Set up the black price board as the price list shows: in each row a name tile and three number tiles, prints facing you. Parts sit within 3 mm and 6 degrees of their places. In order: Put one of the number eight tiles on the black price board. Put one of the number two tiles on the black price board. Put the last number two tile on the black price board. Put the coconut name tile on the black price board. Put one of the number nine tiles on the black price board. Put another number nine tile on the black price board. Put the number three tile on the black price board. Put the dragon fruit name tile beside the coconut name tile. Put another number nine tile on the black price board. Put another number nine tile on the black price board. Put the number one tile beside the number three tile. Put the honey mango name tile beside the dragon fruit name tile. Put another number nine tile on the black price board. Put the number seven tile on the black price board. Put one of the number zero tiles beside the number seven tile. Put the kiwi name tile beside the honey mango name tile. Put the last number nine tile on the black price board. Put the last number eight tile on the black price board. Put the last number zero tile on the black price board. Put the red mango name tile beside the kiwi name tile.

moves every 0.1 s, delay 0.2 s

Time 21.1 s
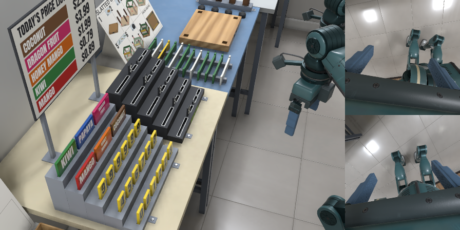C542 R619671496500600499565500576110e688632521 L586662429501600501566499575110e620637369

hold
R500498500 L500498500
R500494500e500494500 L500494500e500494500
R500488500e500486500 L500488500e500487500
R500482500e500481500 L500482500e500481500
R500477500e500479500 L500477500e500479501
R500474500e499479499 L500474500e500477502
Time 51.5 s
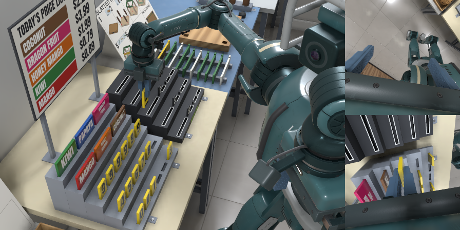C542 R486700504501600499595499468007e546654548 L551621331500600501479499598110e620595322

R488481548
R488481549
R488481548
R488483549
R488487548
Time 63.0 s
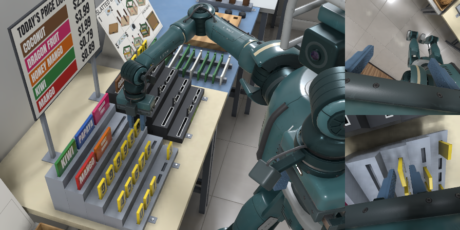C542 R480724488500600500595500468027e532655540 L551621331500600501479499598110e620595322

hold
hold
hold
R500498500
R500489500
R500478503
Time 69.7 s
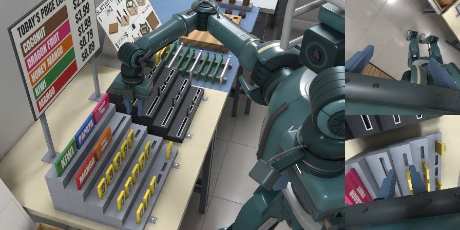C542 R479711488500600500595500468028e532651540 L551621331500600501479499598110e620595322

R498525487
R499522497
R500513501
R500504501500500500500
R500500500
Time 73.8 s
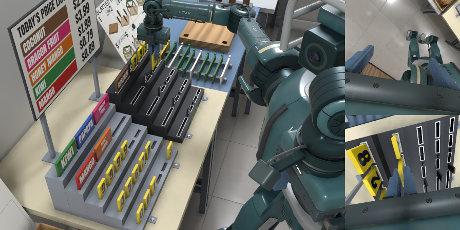C542 R493709566500600500595499468007e566661553 L551621331500600501479499598110e619596322

R500508500
R500511500
R500512500
R501511500
R500507500
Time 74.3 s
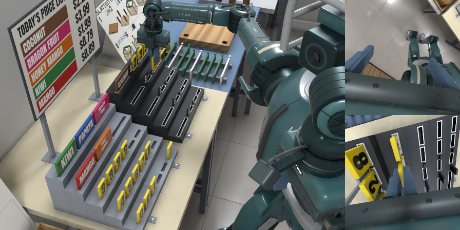C542 R493713566501600500595499467007e566661553 L551621331500600501479499598110e619596322

hold
hold
hold
R500500500500500500521
hold
R500498500
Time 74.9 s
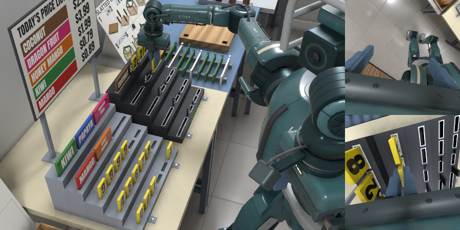C542 R493715566500600500595500467007e566661553 L551621331500600501479499598110e619596322

R500496500
R500488500
R500480498
R501476489
R503478478
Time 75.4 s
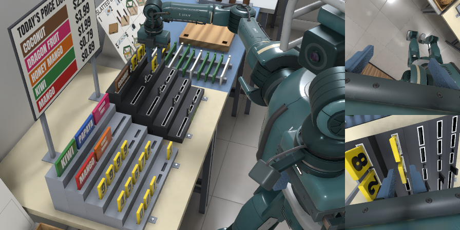C542 R493712566500600500595500467028e566661553 L551621331500600501479499598110e619596322

R506491465e507505500
R508505454e508507500
R509514450e506505500
R508516449
R509516449499500500500
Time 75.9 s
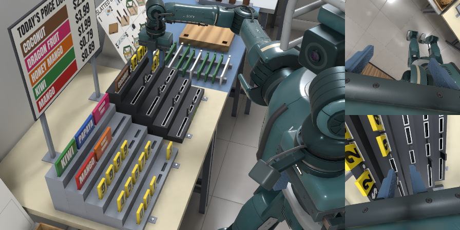C542 R495707549500600500595500468028e569663554 L551620331500600501479499598110e619596322

R509516449
R509516448
R508516450
R508516449
R509515450
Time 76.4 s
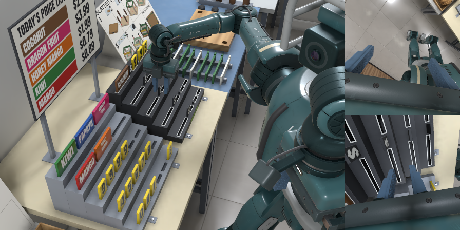C542 R500715521500600500595500468028e568662554 L551621331500600501479499598110e620596322

R509515449
R508516449
R508518451
R508521454e459492484 Le499500500
R507527463e462494483
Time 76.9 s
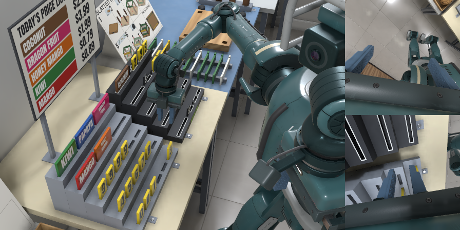C542 R504724494500600501595500468028e553658551 L551621331500600501479499598110e620596322

R504529475e471499486
R503528488e481503488
R500523497
R499513500
hold
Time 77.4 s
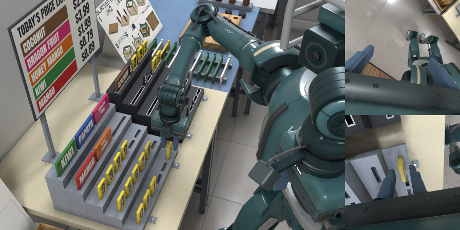C542 R507739479500600501595500467028e535656543 L551621331500600501479499598110e619596322

hold
hold
hold
R500500500500500500472
hold
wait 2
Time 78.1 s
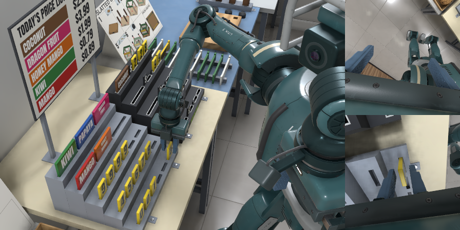C542 R506741479500600501595500467027e535657542 L551621331500600501479499598110e619596322

hold
hold
R500498500
R500488501
R499478503
